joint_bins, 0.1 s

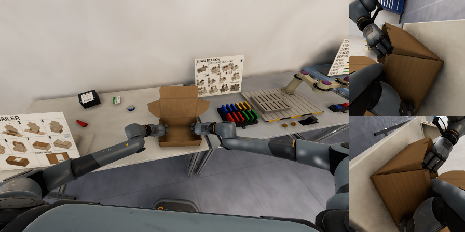R joints 47 63 -90 99 3 1 9, 556 -115 32, 61 8 -79, -9 100 2, 8, tips 17 38 121, 25 63 122, 6 63 122, -14 68 120. L joints 14 53 -52 112 29 -25 -33, 529 119 32, 61 3 -79, -10 99 -4, 17, tips 17 -36 123, 26 -70 123, 6 -69 123, -15 -69 121. Torso joints 714. Base. Head 4 50. Camera 127 5 665, 65 4 -76, 6 -100 0

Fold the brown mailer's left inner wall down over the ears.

126 128 131 127 128 130 127 0 128 129 127 128 128 128 128 128 128 128 128 128 128 129 128 128 129 131 127 0 128 127 128 128 128 128 128 129 128 128 129 128 128 128 128 128 128 128
